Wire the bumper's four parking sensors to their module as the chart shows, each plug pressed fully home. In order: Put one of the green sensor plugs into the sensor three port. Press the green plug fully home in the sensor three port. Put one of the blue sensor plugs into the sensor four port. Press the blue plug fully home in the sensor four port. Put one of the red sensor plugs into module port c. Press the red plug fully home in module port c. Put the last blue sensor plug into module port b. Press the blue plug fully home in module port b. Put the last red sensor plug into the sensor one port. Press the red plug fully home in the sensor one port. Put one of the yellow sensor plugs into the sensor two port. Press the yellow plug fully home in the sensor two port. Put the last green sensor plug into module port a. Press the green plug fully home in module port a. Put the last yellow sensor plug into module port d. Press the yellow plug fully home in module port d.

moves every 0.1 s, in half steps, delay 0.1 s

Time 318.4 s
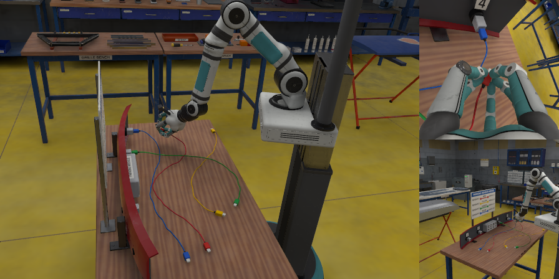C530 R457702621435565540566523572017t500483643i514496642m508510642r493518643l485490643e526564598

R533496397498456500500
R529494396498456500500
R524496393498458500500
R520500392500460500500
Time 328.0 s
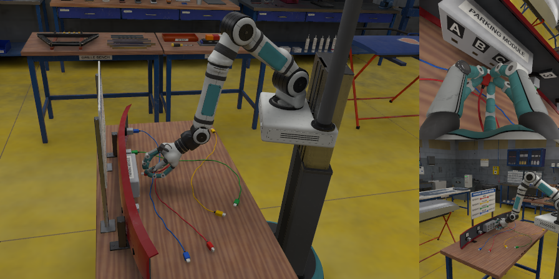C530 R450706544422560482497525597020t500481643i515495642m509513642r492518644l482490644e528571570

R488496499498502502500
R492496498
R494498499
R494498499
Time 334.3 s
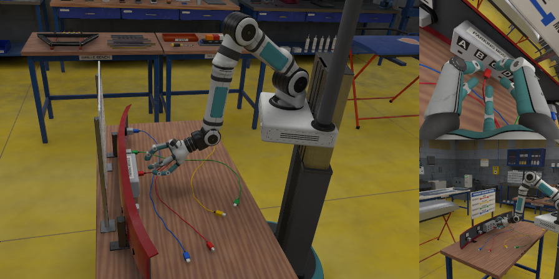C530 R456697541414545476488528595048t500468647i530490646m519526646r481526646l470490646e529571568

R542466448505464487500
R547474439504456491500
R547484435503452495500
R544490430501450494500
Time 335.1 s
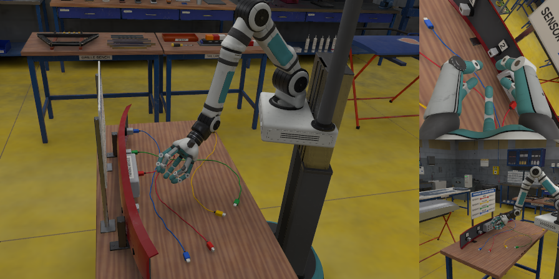C530 R475689511452557433433525570049t500467647i532490646m519526646r481526647l469490647e539560573

R535502424505450495500
R534504420505450497500
R535508418504452499500
R535512416504452499500
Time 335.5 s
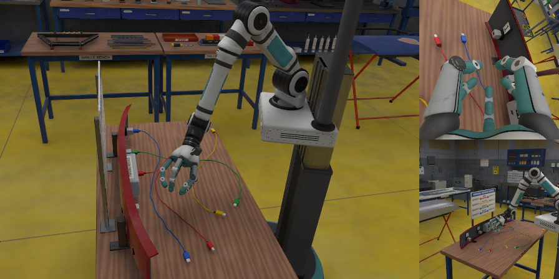C530 R482691496476561424415524547049t500467647i532490646m519526646r481526647l469490647e538562570

R536514412505454497500
R535522409504458499500
R537530408502462498500
R537540410502472498500
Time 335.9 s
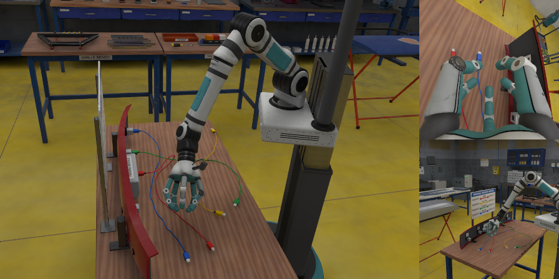C530 R490695476501564423404523518049t500467647i532490646m519526646r481526647l469490647e535570562

R535546418502482500500
R528544439
R520534464
R512520484
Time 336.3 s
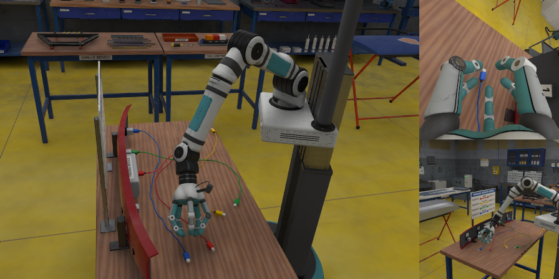C530 R496705460510565425403524507049t500467647i532490646m519526646r481526647l469490647e534581551

R505508495
R502502500
hold
hold
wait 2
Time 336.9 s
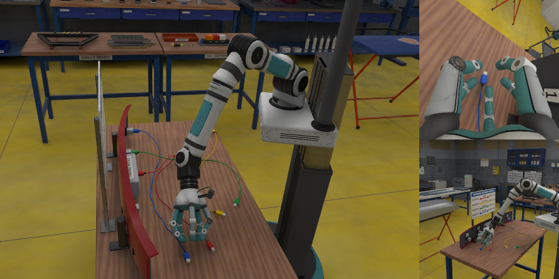C530 R497707458510565424403523507049t500467647i532490646m519526646r481526647l469490647e534584548

R502496502
hold
R502496502
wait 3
R499502496500492500500
R496508491498482500500
R491518486498474500500
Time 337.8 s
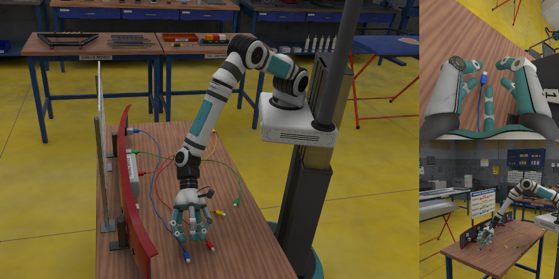C530 R497707458512565425403524505049t500467647i532490646m519526646r481526647l469490647e533585548

R489528483500470500500
R493532486500480500500
R496532491
R499526496
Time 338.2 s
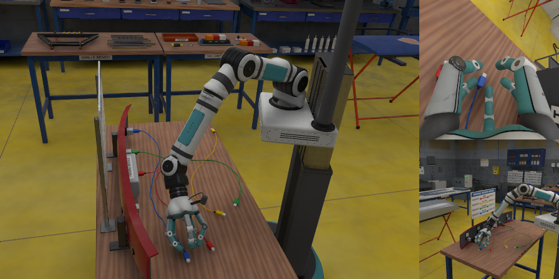C530 R495713454525564428404524488049t500467647i532490646m519526646r481526647l469490647e528596546

R502520500
R502512500
R502506500t500502500i499500500m499499500r501499500l501501500
R502504502t500503499i497501499m498498499r502497499l503501499
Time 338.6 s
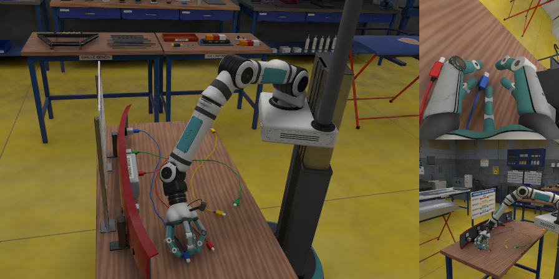C530 R494718453525564427404524487049t500467647i532490646m519526646r481526647l469490647e527601545

R501504504t500506498i492502497m495494497r505494497l508503497
R501504506t500509497i488504496m493490496r507490496l512504496
Rt500508497i489504496m493491496r506491496l510504496
R501500504t500506498i492503497m495493497r504493497l508503497
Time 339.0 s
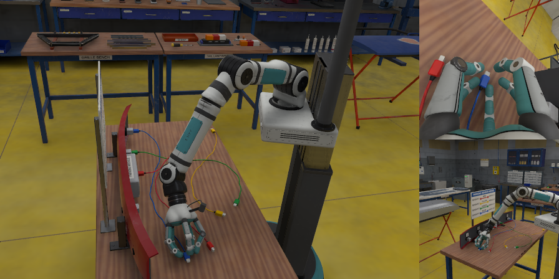C530 R494719454525564428404524488036t500473645i525492644m515521644r486521644l476492644e527602545

Rt500504499i495502499m497495499r503493498l506504498
Ri497501499m498497499
Rt500499501i502499501m501501501r499497500l501503500
R502494502t500500501i500500501m500500501r500495498l503504498
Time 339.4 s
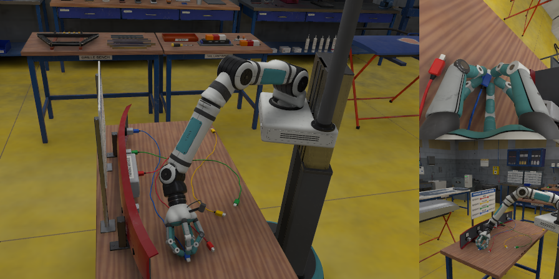C530 R494720454525564428404524488022t500480643i517495642m510514642r491518643l481491643e527602545

R502492502t500501500i499500500m500499500r500494498
R502490502l504505498
R503486503t500501499m499499499
R504476501
